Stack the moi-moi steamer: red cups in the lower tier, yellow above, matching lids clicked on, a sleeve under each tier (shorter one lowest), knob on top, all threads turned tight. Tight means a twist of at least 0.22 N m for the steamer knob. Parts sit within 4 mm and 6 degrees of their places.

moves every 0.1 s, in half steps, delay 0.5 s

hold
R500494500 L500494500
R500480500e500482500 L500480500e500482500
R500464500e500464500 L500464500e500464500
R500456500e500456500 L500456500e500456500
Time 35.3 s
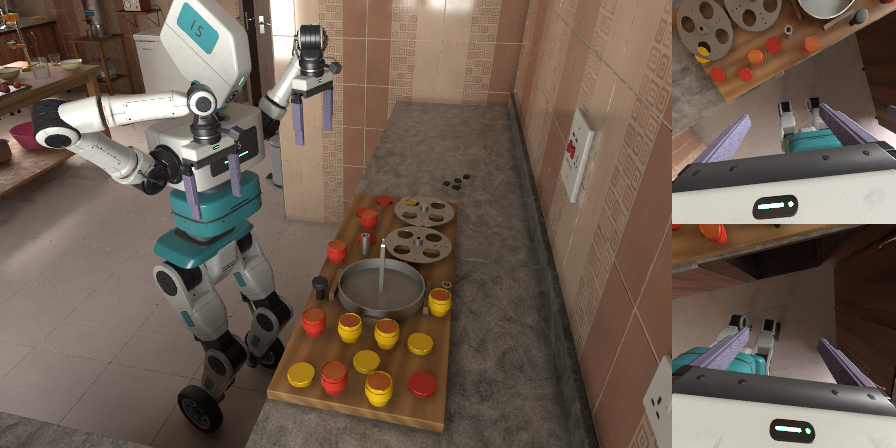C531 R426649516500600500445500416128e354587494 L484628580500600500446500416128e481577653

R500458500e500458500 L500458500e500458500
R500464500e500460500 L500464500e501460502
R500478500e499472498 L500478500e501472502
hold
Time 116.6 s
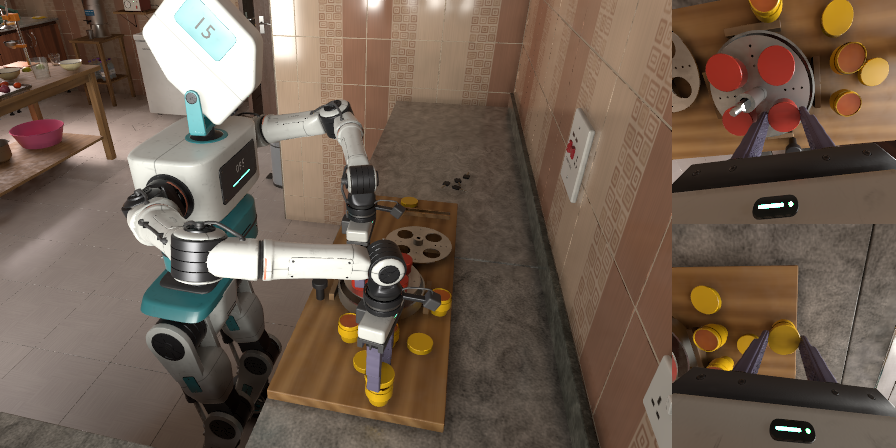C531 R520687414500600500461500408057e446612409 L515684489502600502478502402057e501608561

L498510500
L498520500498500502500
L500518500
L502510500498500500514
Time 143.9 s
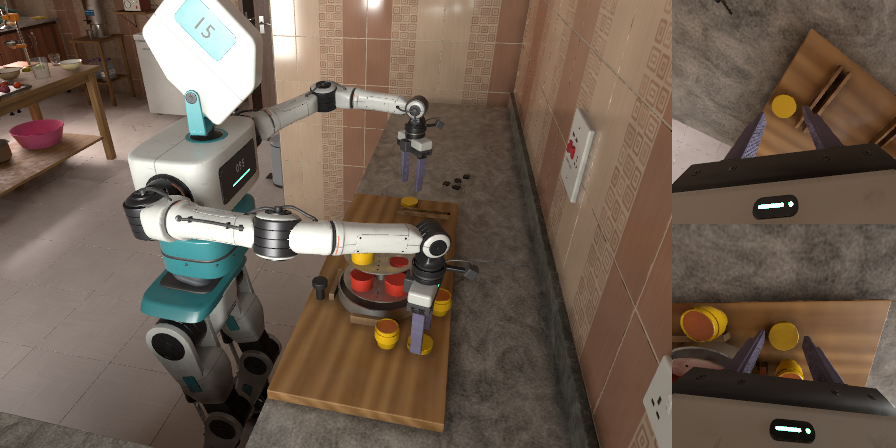C531 R546701450500600501461501408071e473624440 L562687617500600500546500411069e490616638

R500500500500500500460
R500500500500500500460
R500500500500500500460
hold
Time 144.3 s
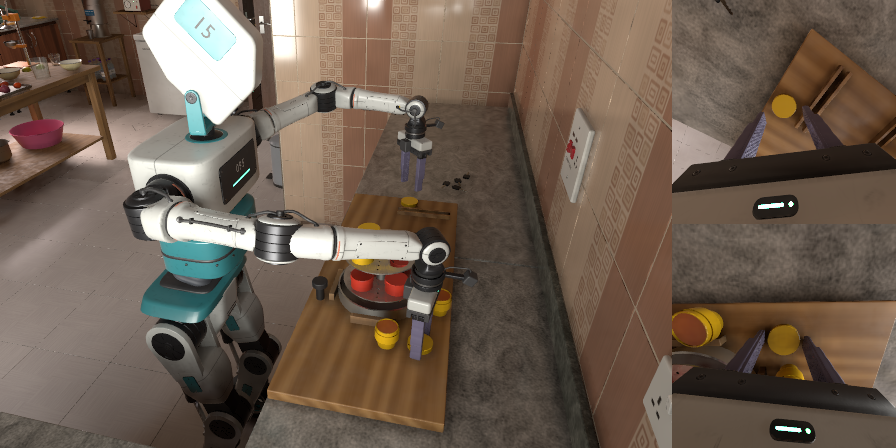C531 R546704450500600501461501408071e473625440 L562687618500600500546500411069e490616638

R500500500500500500460
R500500500500500500490
R500496500500500500490
R500488500500500500490
R500476500500502500500e496478500
R498462500500508500500
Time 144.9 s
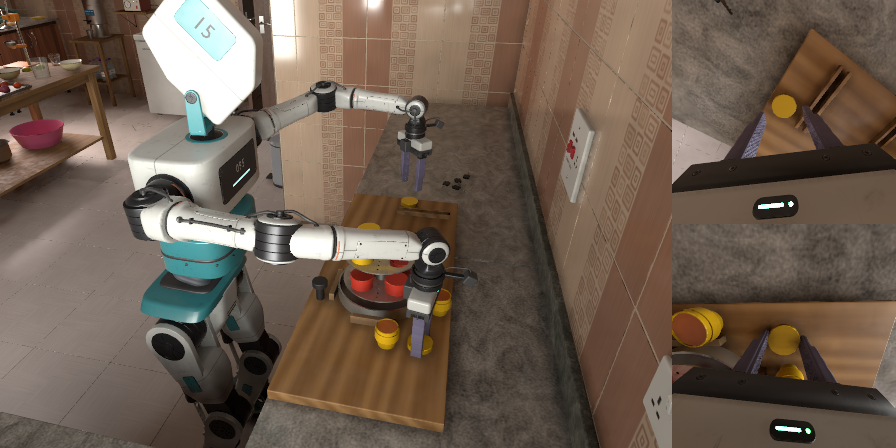C531 R546704450500600501461501408057e473625440 L562687618500600500546500411069e490616638

R492446501500516500500
R482430502500520500500
R464428504500524500500
R442436505500526502500
R432462506502524502500
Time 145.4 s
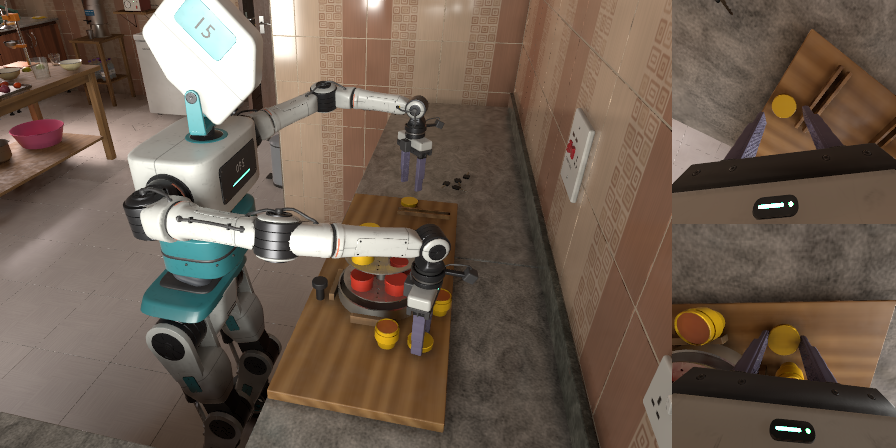C531 R546700450500600501459500409057e473621440 L562687617500600500546500411069e490616638

R436498506502522502500
R450524504500518502500
R472532503500510502500
R488524503500506502500
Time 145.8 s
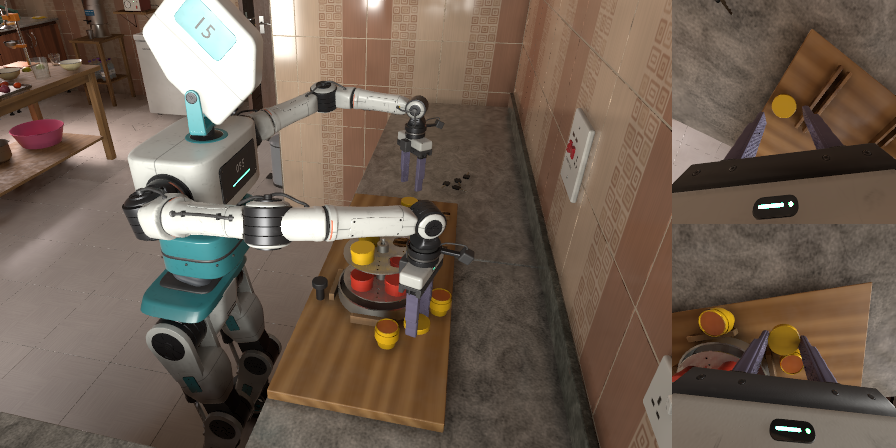C531 R541685451501600500445500417057e466609431 L562687618500600500546500411069e490616638

hold
R500502500
hold
hold
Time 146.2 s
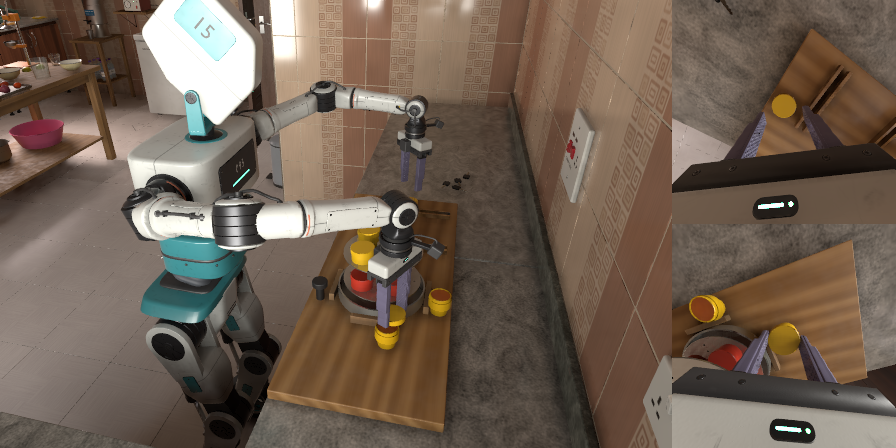C531 R528685452501600500433501426057e459607423 L562687617500600500546500411069e490616638

R500508500502500500500
R500518500504500502500
R500520500
R500520502
R500520502
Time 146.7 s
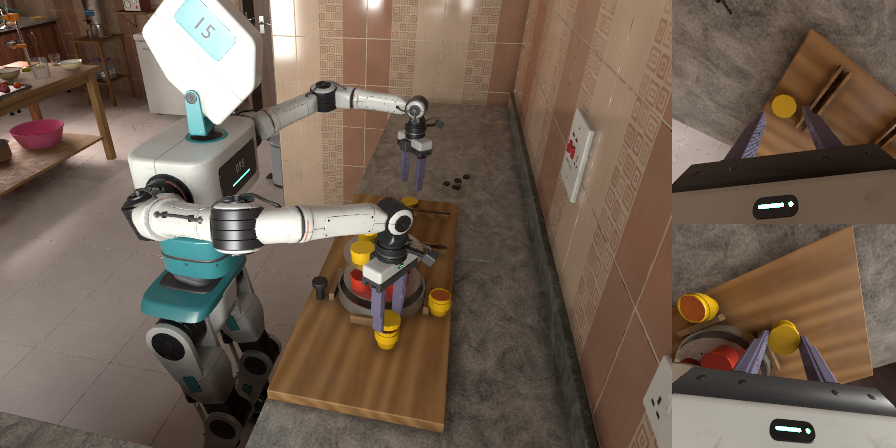C531 R528688452500600500432500427057e459608423 L562687618500600500546500411069e490616638

R500520500
R500522500
R500530500
R500530500
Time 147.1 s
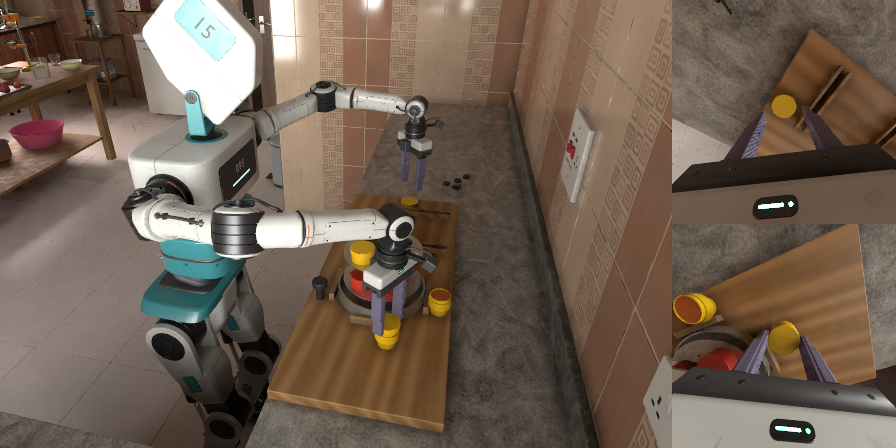C531 R528691452499600502431501427057e460610423 L562687617500600500546500411069e490616638

R500526500
R500512500
R500500500
R500490500e498488502
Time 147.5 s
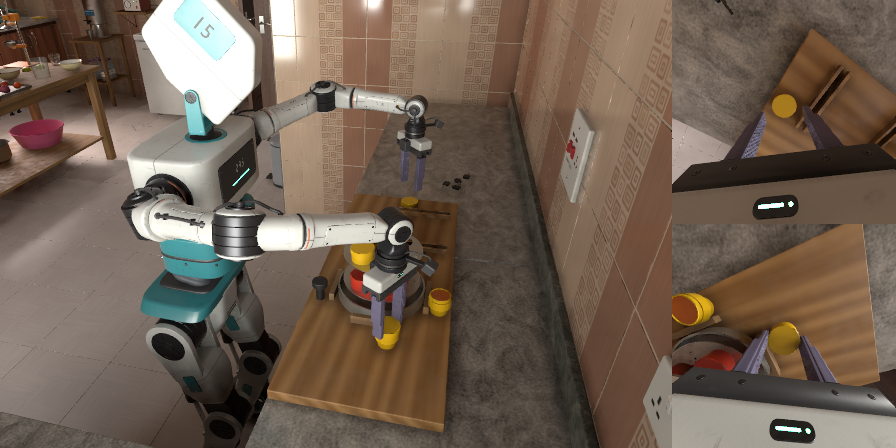C531 R528693452500600502431501427057e460611423 L562686618500600500546500411069e490616638

R500480500
R500462500
R500448500
R502430504
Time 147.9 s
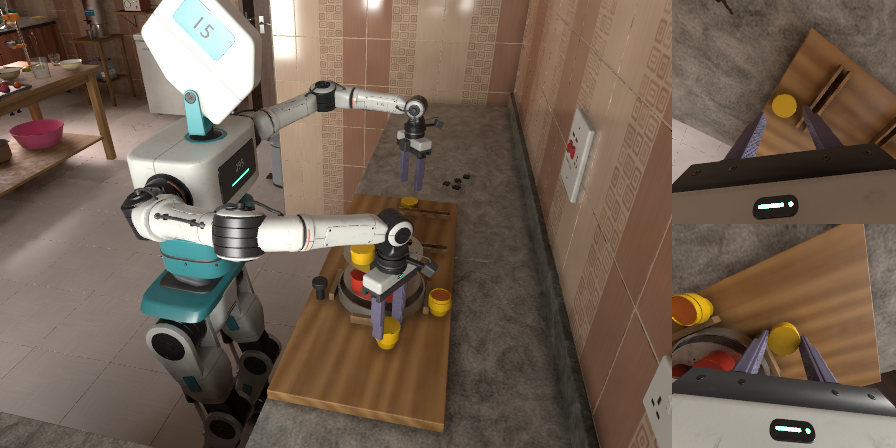C531 R528693452500600502431501427057e460611423 L562687618500600500546500411069e490616638

R507414509
R517408522
R526410535
R534418550498498500500
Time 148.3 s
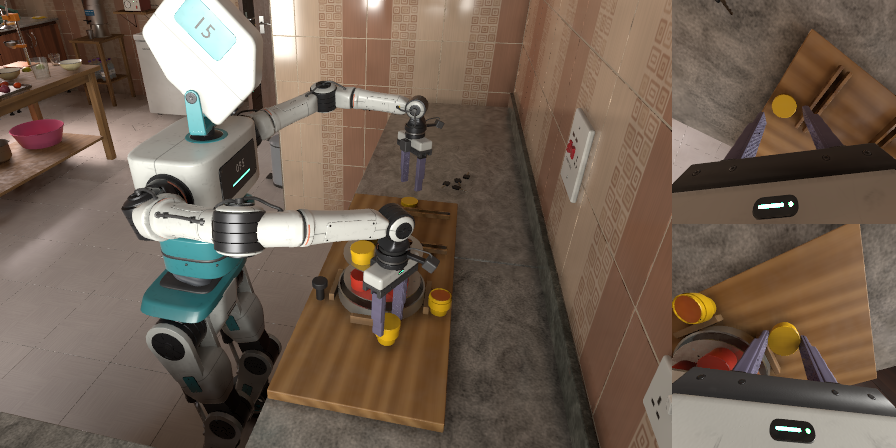C531 R528688452500600502432501427057e459607423 L562687618500600500546500411069e490616638

R538426562
R537436572
R530452579
R513478577e515488561
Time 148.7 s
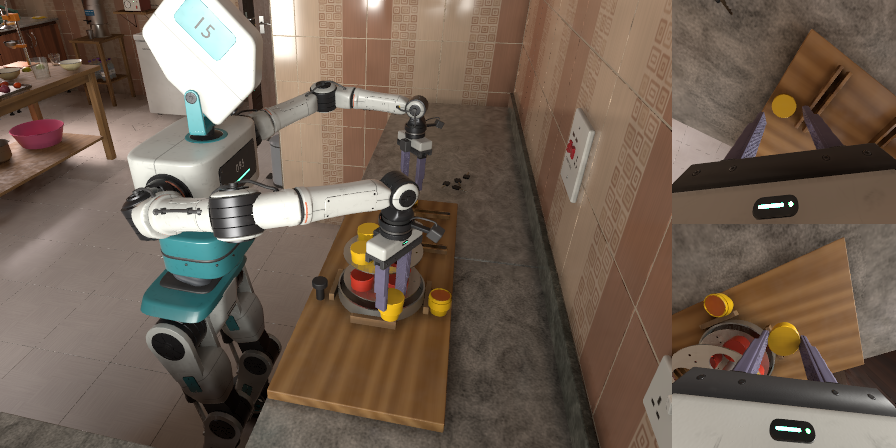C531 R530669455499600502431501427057e461600429 L562687617500600500546500411069e490616638

R496500567e504488532
R483514544
R481516524502500500500
R487510510
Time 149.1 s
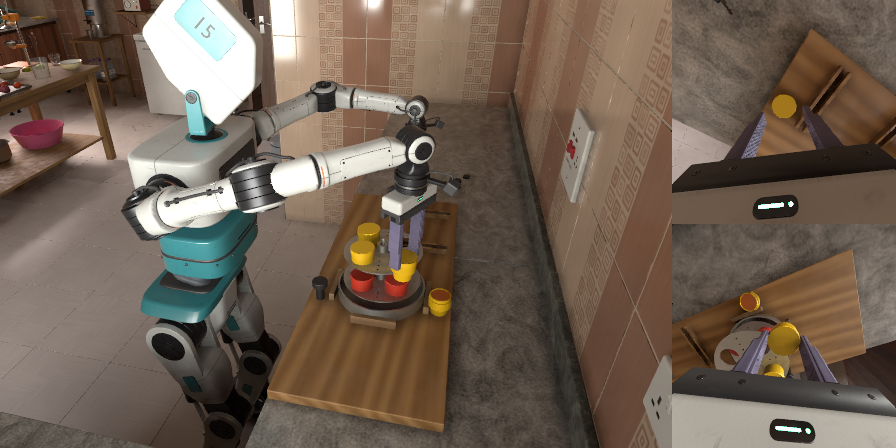C531 R538653470499600502432500427057e469597448 L562687618500600500546500411069e490616638

hold
hold
hold
R502518502
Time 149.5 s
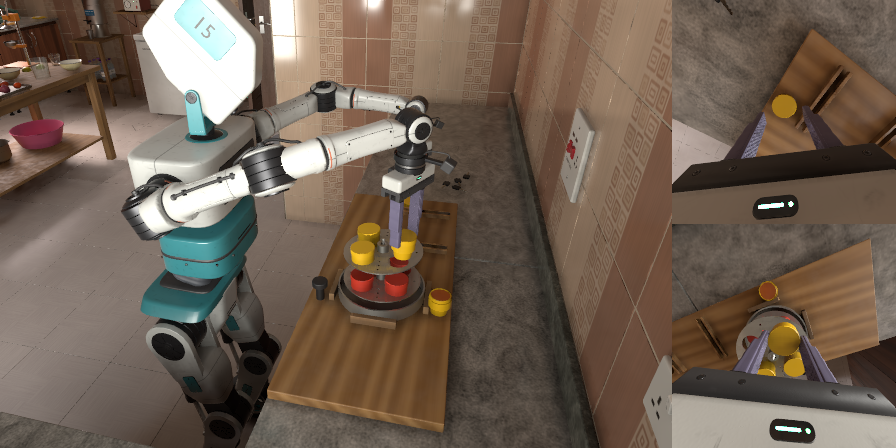C531 R537654483500600501432500427057e469595450 L562687618500600500546500411069e490616638

R502536502
R500542500
R500536500
R500524500
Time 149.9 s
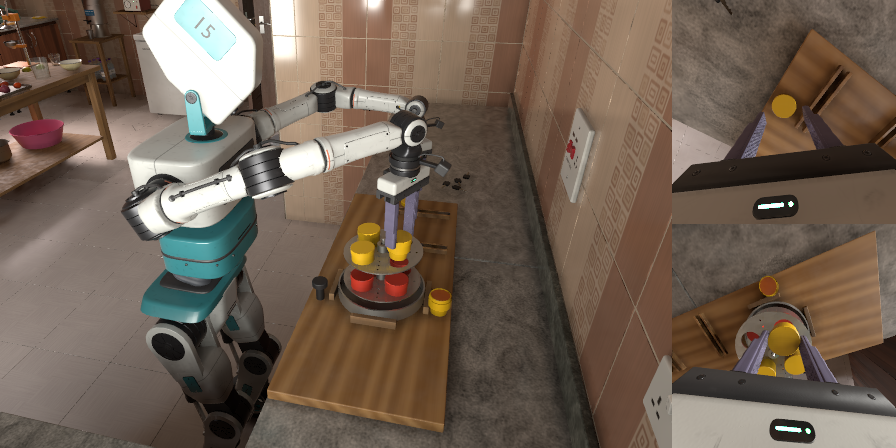C531 R536655483499600502432501427057e469595450 L562687618500600500546500411069e490616638

R500512500502500500514
hold
R500502500500500500500
hold
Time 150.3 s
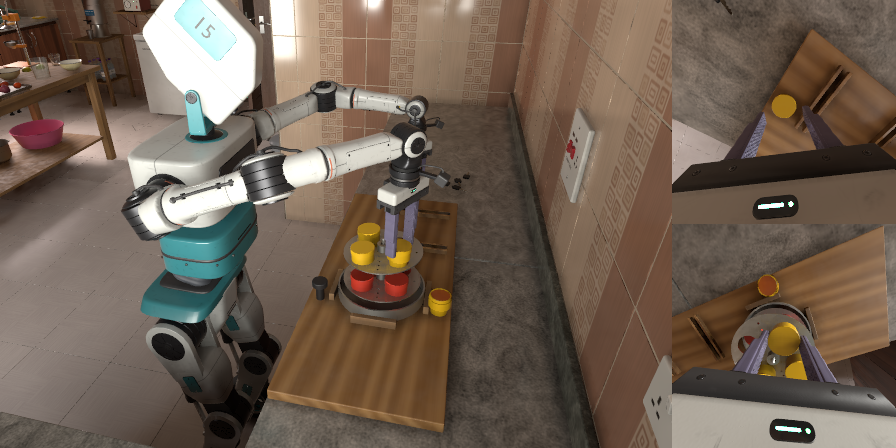C531 R536663484499600502432501427057e470598448 L562687617500600500546500411069e490616638

R500500500
R500494500
R500484498500498500500
R507472493498492498500
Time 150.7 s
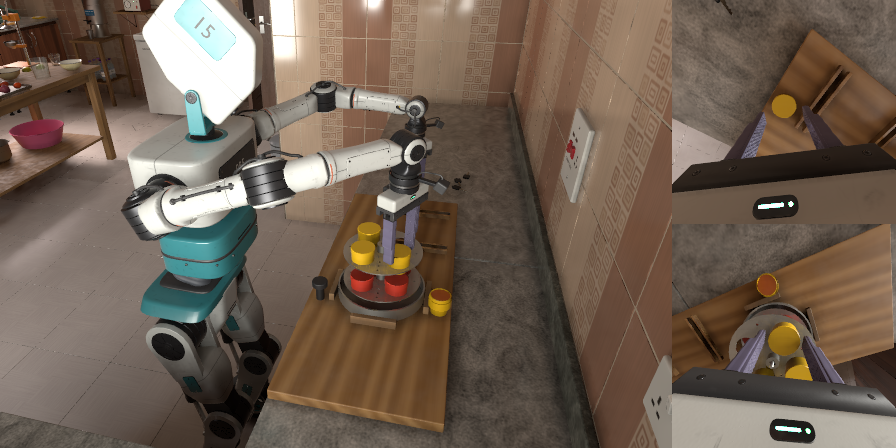C531 R536665483500600503432502427071e470599447 L562687617500600500546500411069e490616638

R520468485496486497500
R543484473495480495500
R562510464495474493495
R570540463493472491500
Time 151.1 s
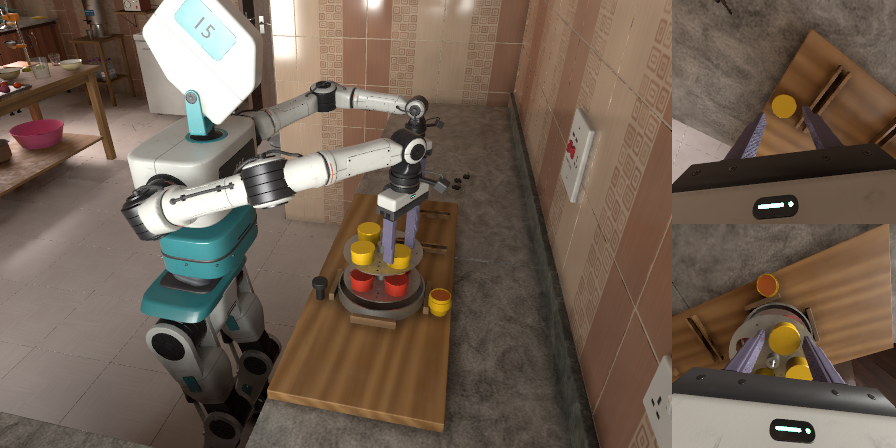C531 R536663483499600502433501426071e470599447 L562687618500600500546500411069e490616638

R569558472493470489500
R563572488493468489500
R555580501495468489500
R540576513495472489500
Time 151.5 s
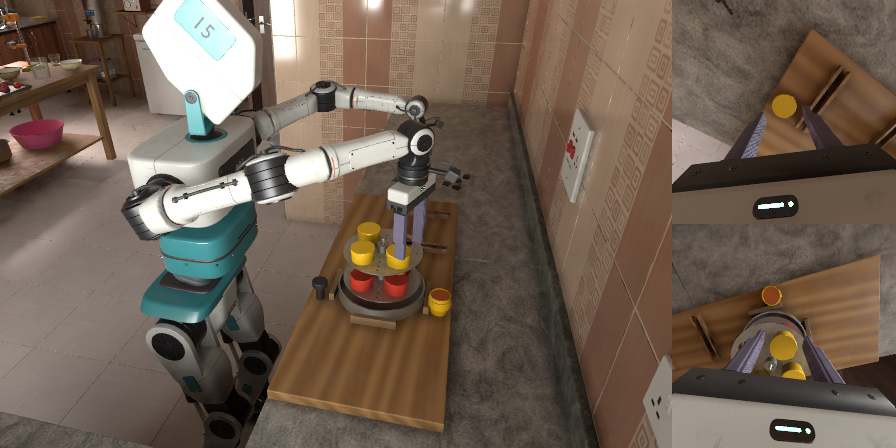C531 R545660478503600499444501417071e472601453 L562687618500600500546500411069e490616638

R529564521495478489500
R517548522497486492500
R508532517500492496500
R503516510
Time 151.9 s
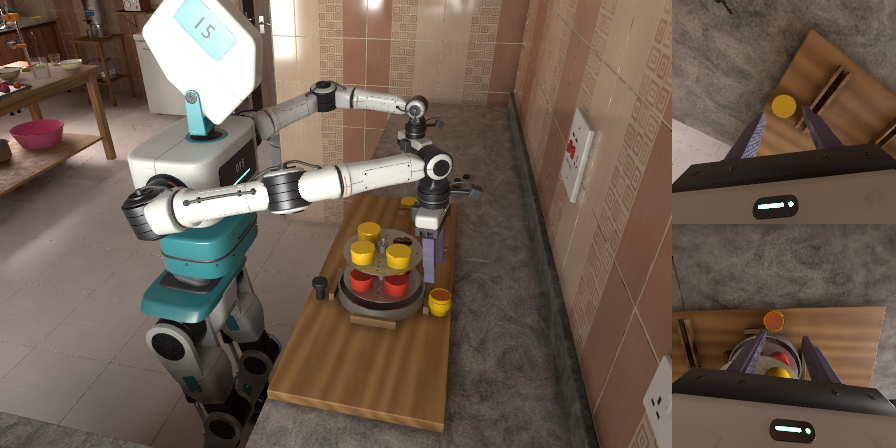C531 R558675475510599497466501406066e478613461 L562687618500600500546500411069e490616638

hold
R500500500
hold
R500502500
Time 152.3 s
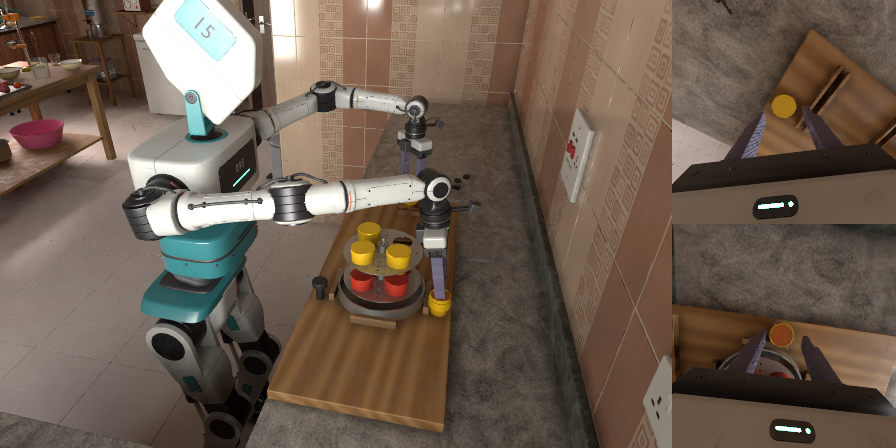C531 R562686479516599496477500403066e479618462 L562687618500600500546500411069e490616638

R500520500500498500500
R500538498
R502542498
R502536500
R500524502
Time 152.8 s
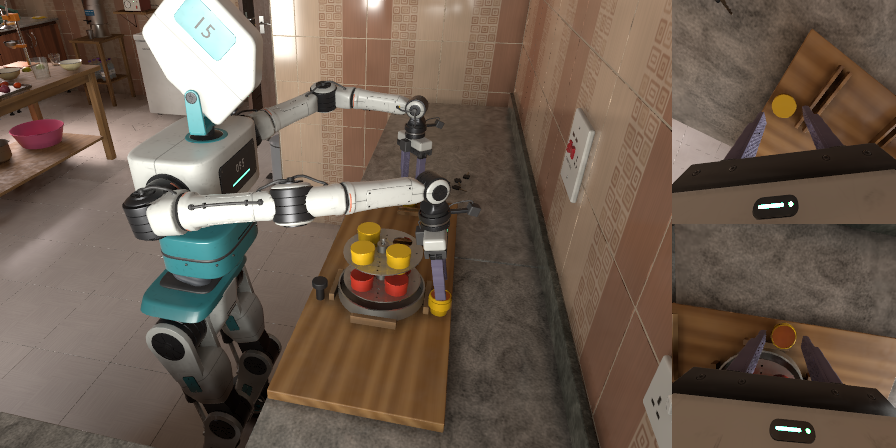C531 R562687479517599496477500403066e479618462 L562687618500600500546500411069e490616638

R500512500
R500506498
hold
R500500500
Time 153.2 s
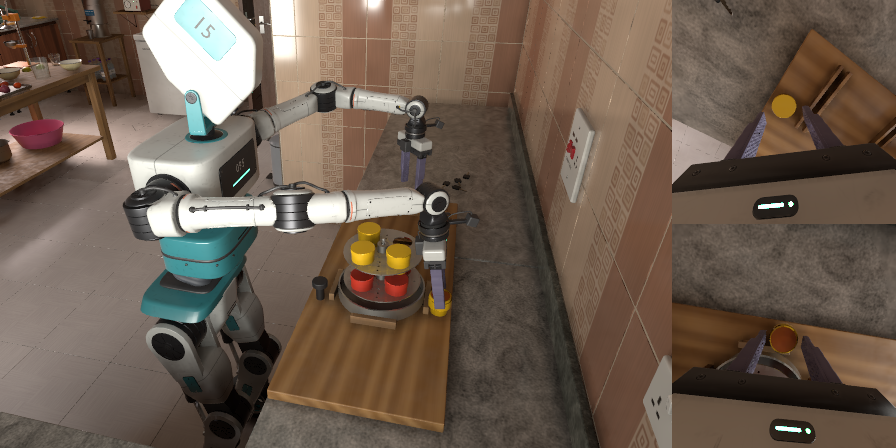C531 R562695479516599497478500402066e479622462 L562687617500600500546500411069e490616638

R500500500500500498460
R500500500500500498460
R500500500500500500460
hold
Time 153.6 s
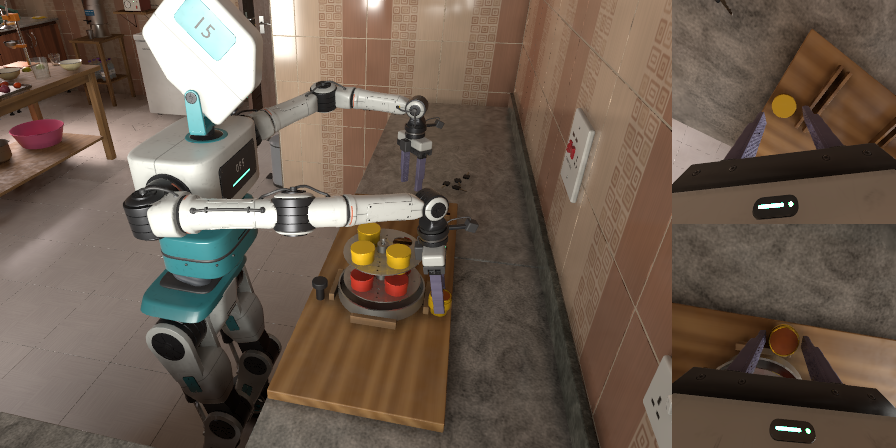C531 R562697479517599496478500402066e479623461 L562687617500600500546500411069e490616638

R500500500500500500460
R500500500500500500490
R500500500500500500490
R500494500500500500490
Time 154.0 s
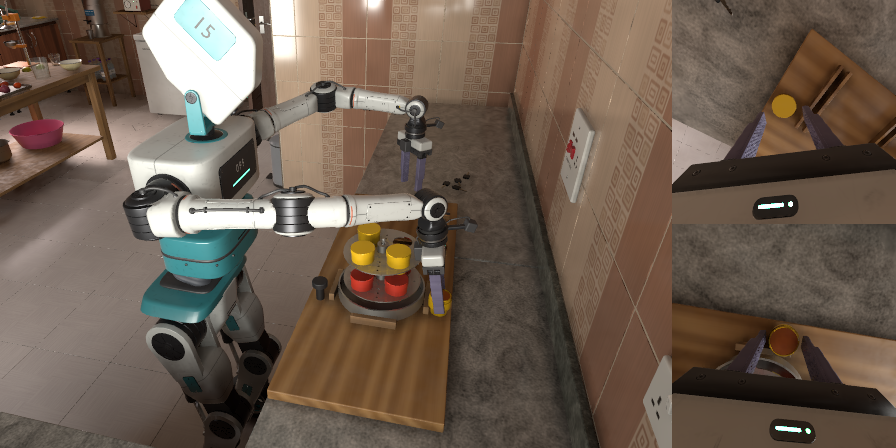C531 R562697479517598496478500402055e479623461 L562687617500600500546500411069e490616638

R500484500
R500468500
R500452500
R498434500
R496422502
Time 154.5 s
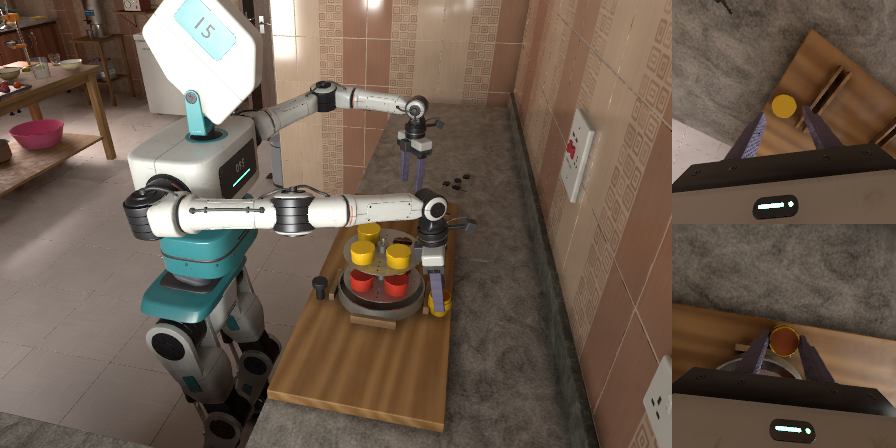C531 R562696479517598496478500402054e479623461 L562687618500600500546500411069e490616638

R495414507
R490412513
R481412522e489448511
R474418531e485446508
